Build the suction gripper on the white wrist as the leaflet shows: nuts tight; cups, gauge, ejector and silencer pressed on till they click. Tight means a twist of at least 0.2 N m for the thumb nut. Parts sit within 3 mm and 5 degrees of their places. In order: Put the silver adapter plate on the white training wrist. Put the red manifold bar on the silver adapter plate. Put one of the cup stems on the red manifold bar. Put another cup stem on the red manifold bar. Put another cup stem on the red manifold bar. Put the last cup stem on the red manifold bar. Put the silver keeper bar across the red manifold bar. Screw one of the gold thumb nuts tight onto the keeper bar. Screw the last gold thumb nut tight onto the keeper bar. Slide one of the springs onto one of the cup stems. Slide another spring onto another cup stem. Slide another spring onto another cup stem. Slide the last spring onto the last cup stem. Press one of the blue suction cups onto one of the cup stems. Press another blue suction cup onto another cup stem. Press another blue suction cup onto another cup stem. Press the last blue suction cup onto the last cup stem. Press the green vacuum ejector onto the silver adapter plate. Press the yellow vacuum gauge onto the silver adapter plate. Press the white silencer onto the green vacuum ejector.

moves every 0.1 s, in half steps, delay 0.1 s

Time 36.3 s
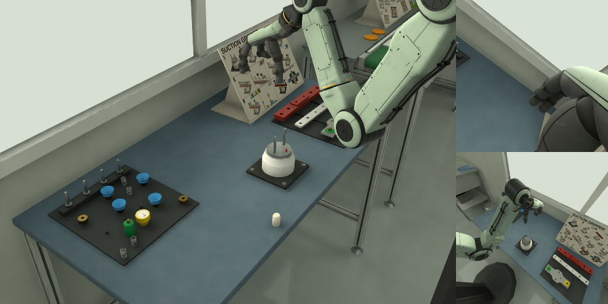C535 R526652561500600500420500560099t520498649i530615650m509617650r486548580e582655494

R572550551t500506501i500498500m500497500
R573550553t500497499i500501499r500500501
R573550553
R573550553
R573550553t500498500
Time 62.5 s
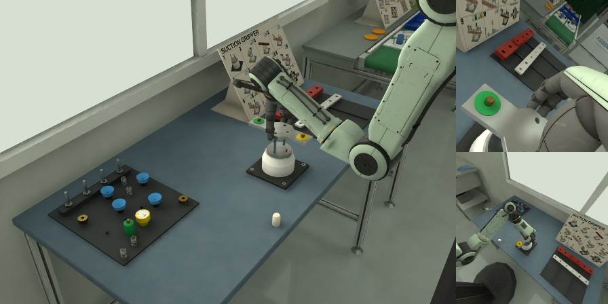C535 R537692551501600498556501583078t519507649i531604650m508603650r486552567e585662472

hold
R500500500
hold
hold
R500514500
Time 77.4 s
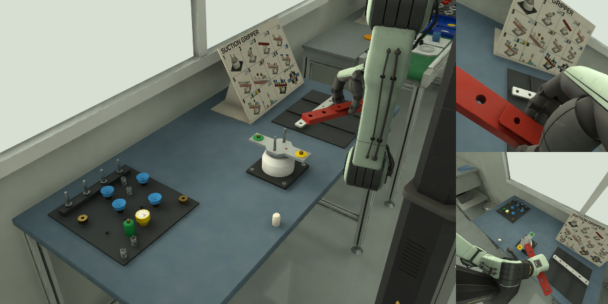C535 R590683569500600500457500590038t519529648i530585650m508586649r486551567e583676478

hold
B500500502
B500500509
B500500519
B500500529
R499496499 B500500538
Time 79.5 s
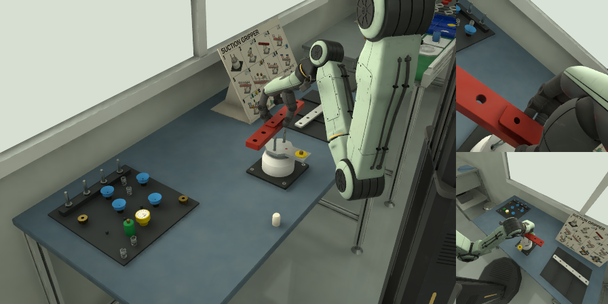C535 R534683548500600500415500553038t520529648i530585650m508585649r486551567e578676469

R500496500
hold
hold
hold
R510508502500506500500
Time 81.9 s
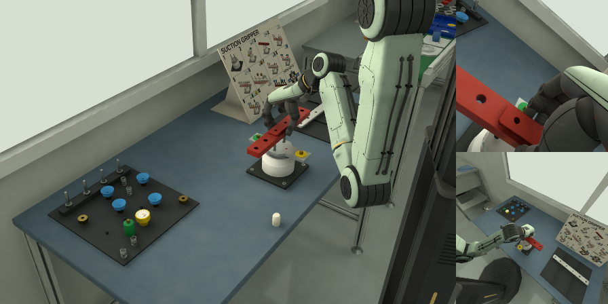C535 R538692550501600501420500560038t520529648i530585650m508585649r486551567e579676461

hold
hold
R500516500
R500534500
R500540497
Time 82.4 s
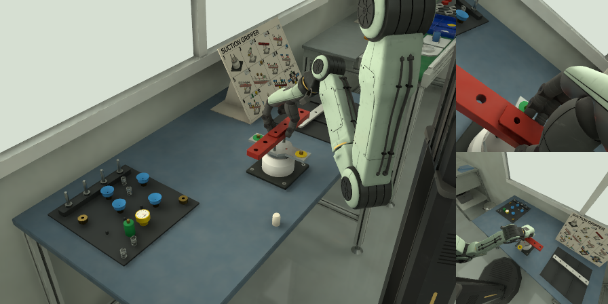C535 R538695550501600501420500560038t520529648i530585650m508585649r486551567e580676459

R500536497
R501524499
R500512500
hold
hold
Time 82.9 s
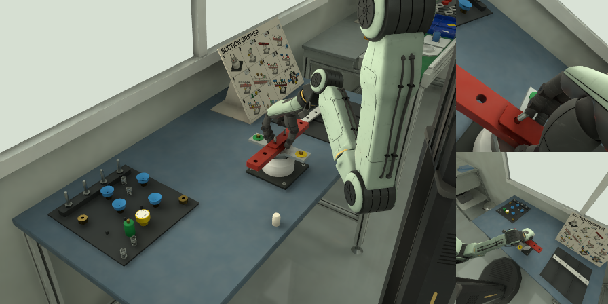C535 R538703550501600501420500560038t520529648i530585650m508585649r486551567e580675456

R501500499t502528492i499486497m499485495
R501498499t500510498i500495499m500495498
Rt500499500i499500500m501500500
Ri500501500m500501500
Rt500499500
Ri500501500m499500500
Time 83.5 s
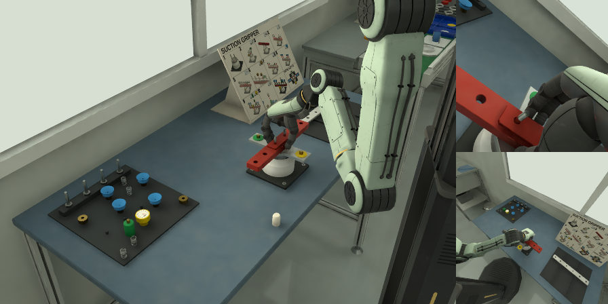C535 R538703550501600501420500560042t520526649i531587650m508588650r486551567e580675456

R500498500t500498500i500502500m500502500
Rt500492500i500507500m500507500r500499504
Rt500492500i500507500m500508500r500497507
R500496500t500495500i500504500m500504500r500497508
R499476499i501500500r500499507
R499452499t500504500i500498500m500498500r500500506
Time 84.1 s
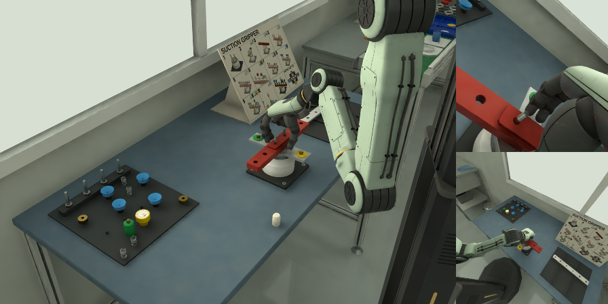C535 R538702550501600501420500560057t520519649i531594650m508595650r487548575e580675457

R497430500t500507500i500495500m500495500
R489422499t500510500i500492500m500492500
R460440498t500511500i500490500m500490500
R431464494t500510500i500489500m500489500
R408486493t500508500i500493500m500489500
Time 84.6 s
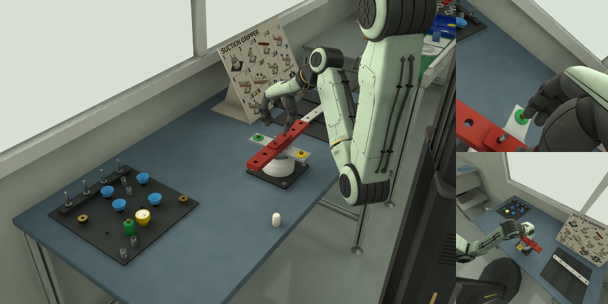C535 R532685549501600502420500560035t520530649i531584650m508585650r487548580e578676467

R397500492t500502500i500495500m500495500
R393510491499500501500i500499500m500499500
R393514491t500506499i499495499m500497499r500500499
R394516492t499500500i500498500m500498500r501500500
R396516491t500501500i500499500m500499500r500500501
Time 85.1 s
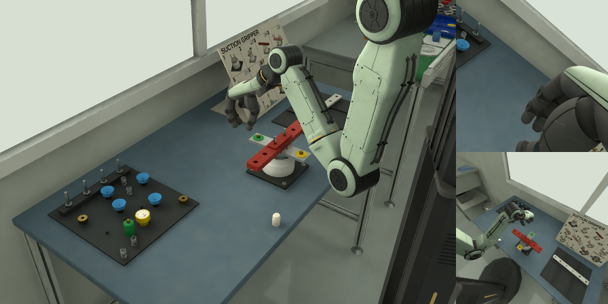C535 R503686547502600501420501560020t520537648i530576650m508576650r487548579e571676476

R394516489t501508498i500495499m500496499r500500498
R393516491t500500501i500499500m500501500r499500500
R394516492i500501500m500501500
R394516492t499496501r500500501
R393516491500500503500
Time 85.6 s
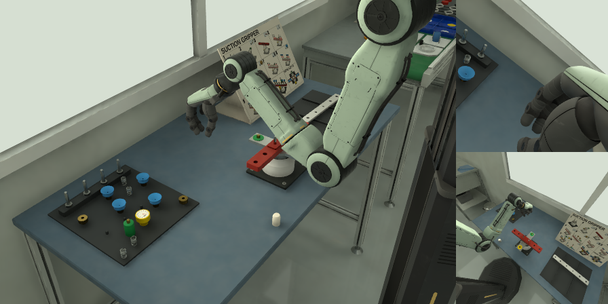C535 R474691544502600500420501560019t520537649i531575650m508576650r486548579e558673483

R393516491
R394516492
R394516492
R394516492
R394516492
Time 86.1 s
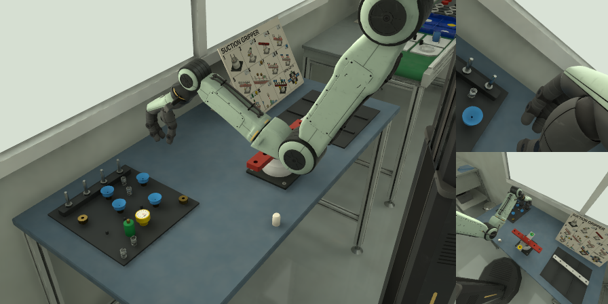C535 R444695542502600500420501560020t519537649i531576650m508576650r487548580e539666489

R394518492
R398520494
R414526493
R435530496
R465526499
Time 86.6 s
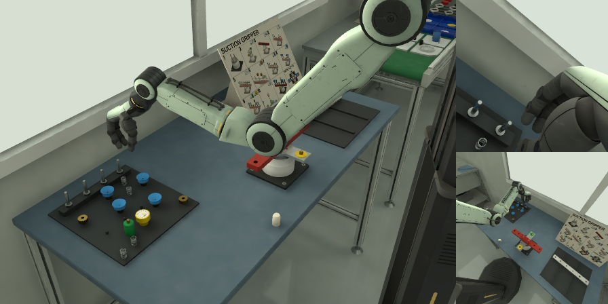C535 R419700539502600500420501560020t519537649i531576650m508576650r487548580e523657491

R484518500
R497512503500502503500
hold
hold
hold
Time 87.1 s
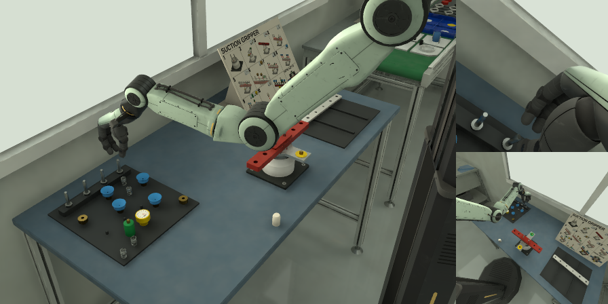C535 R414704539500600500420500560020t519537649i531576650m508576650r487548580e519654492

R501516499
R500532497499498501500
R500536497
R501532499501500501500
R501530499
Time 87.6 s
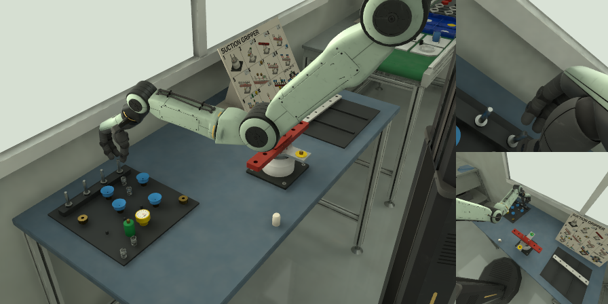C535 R414710539500600500420500560020t519537649i531576650m508576650r487548580e520655492

R500528500t500502500i500499500m500499500
R500524500t500506500i500496500m500496500
R500516500m500496500
R500508500t500505500i500496500m500496500
Rt500505500i500496500m500496500
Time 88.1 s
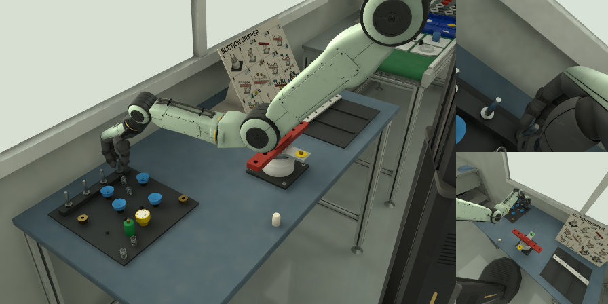C535 R414717539500600500420500560011t520542649i531572650m508572650r487548580e520655491

Rt500504500i500496500m500496500
Rt500505500i500496500m500495500
Rt500505500i500495500m500495500
Rt500502500i500495500m501500500
Rt500503498i499499499m500499499
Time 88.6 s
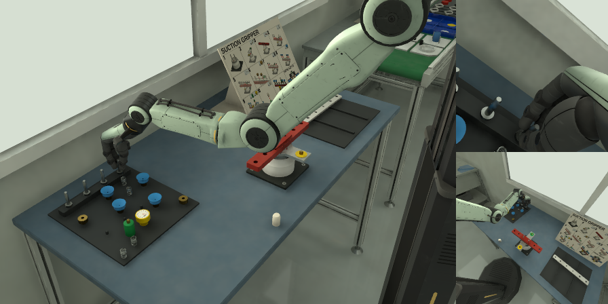C535 R414717539499600500420499560000t520548649i531567650m508567650r487548580e520655492

Rt500504498i499500499r500500497
R500496500t500505498i499498499m499496499r500500496
R500474500
R504452502t500505499r500501497
R521444505
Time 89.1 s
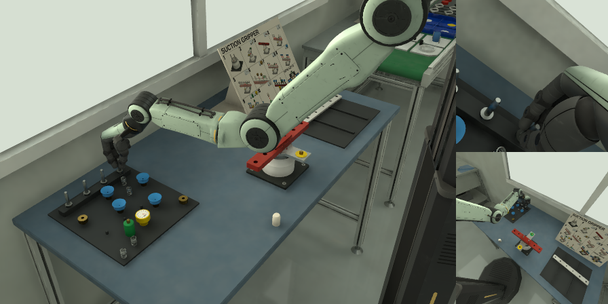C535 R414713539499600500420499560000t520548648i531566650m508566650r487549576e521655491

R542446511
R566452517
R585460521
R596468524
R598472526
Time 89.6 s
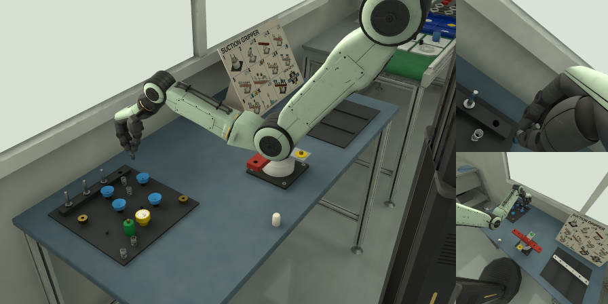C535 R430700543499600501420499560000t520549649i531566650m508566650r487549574e535664490

R598474526
R599476527
R600478526
R600478526
R600480526
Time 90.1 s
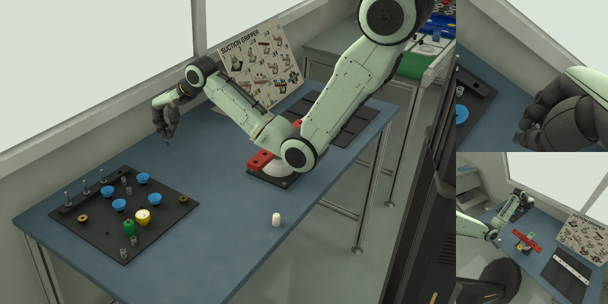C535 R455693549498600501420498560000t520549649i531566650m508566650r487549574e548669489

R600482526
R600482526
R599484527
R600486526
R602488527
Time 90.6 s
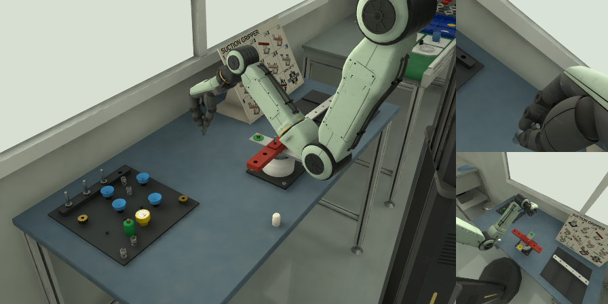C535 R485688557499600500420499560000t520549649i531566650m508566650r487549574e563673486

R602488527
R602490527
R602492527
R602494527
R602494527
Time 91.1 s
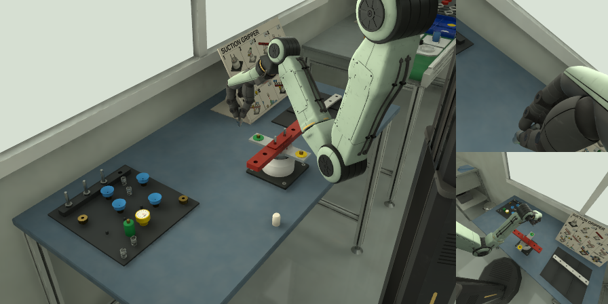C535 R514685564499600500420499560000t520549649i531566650m508566650r487549574e571675484

R602496527
R602498527
R603498526
R602502527
R599506527
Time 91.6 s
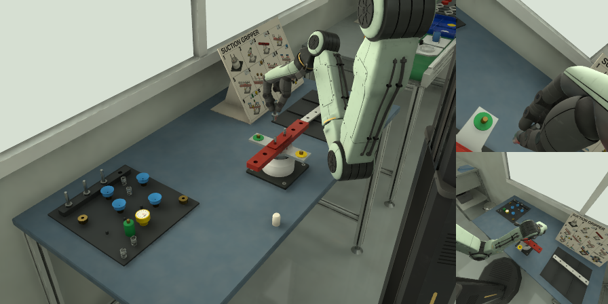C535 R542684571499600500420499560000t520549649i531566650m508566650r487549574e577674486

R582514523
R561518518
R535520509
R514516504
R503508500500502497500
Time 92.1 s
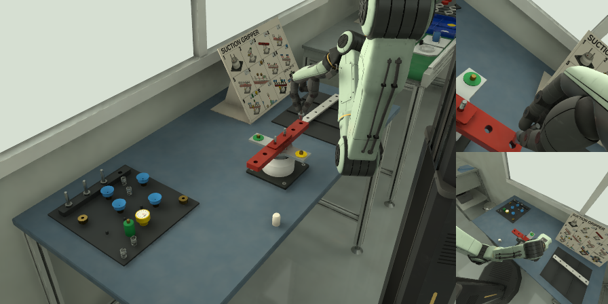C535 R559688576499600500420499560000t520549649i531566650m508566650r487549574e580674488

hold
R500500500
hold
hold
R500504500503498503500
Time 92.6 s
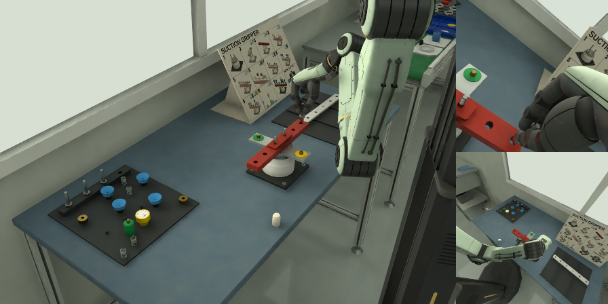C535 R559689576500600500420500561000t520549649i531566650m508566650r487549574e580674487

R500508500507498505500
R501512499
R501514499501500501500
R500518500
R500520500
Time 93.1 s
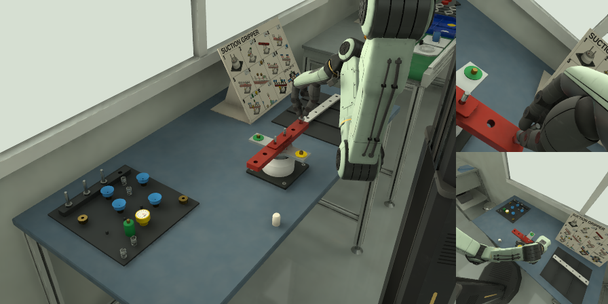C535 R559692576497600503420496560000t520549649i531566650m508566650r487549574e580675484

R500516500
R500508500
R500504500
hold
R500500500
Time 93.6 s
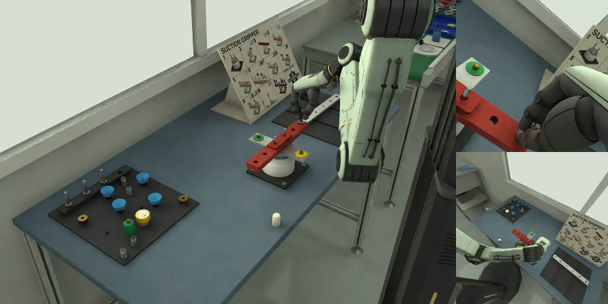C535 R559695576497600503420496560000t520549649i531566650m508566650r487549574e580675483

hold
Rt500504499r500500499
Rt500500499i500500499m501501499r500500501
R500498500t500494500i500505500m501505500r500499504
Rt500490500i500508500m500508500r500499506
Rt500490500i500507500m500508500
Ri500504500
Rm500501500
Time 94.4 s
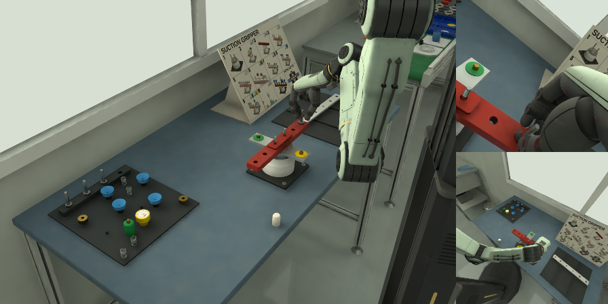C535 R559694576497600503420496560016t520539648i531574650m508574650r487548579e580675483

hold
R500494500
R500476500
R499456499t500499500i500501500m500501500
R489450497
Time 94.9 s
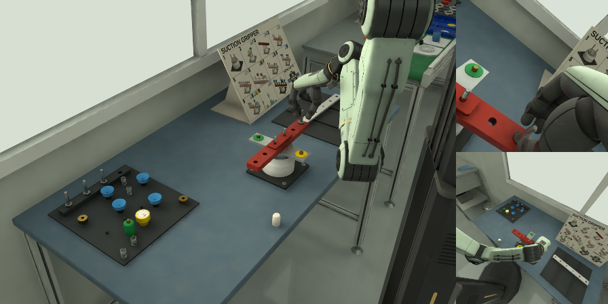C535 R559691576497600503420496560018t520538648i531575650m508574650r487548580e580674485

R474454491
R443470481
R412486471
R399500467
R399506467
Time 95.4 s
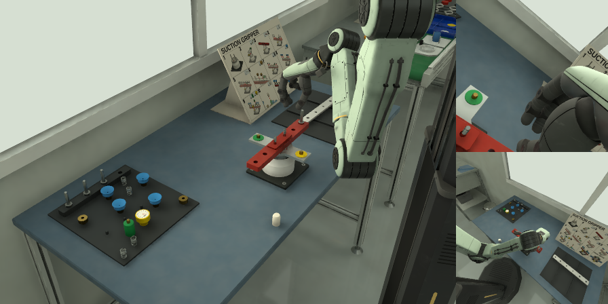C535 R544682571498600503420497560020t520537648i531576650m508575650r487548580e576675484

R400510469499500501500
R401512467
R401514467
R399512467
R399512467
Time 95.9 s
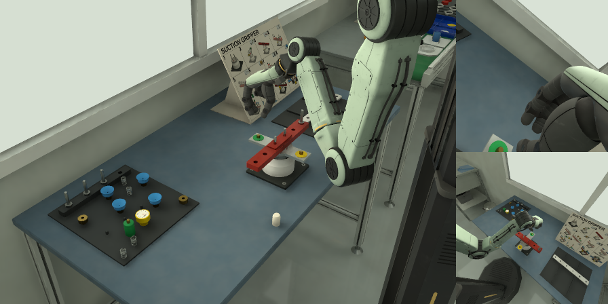C535 R516685562499600502420498560020t520537648i531576650m508575650r487548580e572675480

R400512469500500500500
R400512469
R400514469
R400514469
R400512469
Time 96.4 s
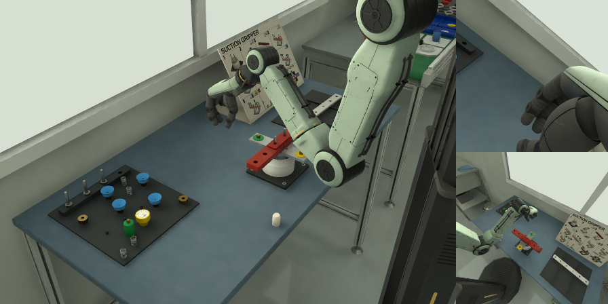C535 R488689553500600502420499560020t520537648i531576650m508575650r487548580e564674482

R399512467499500501500
R399512467
R400512469
R400512469
R400512469
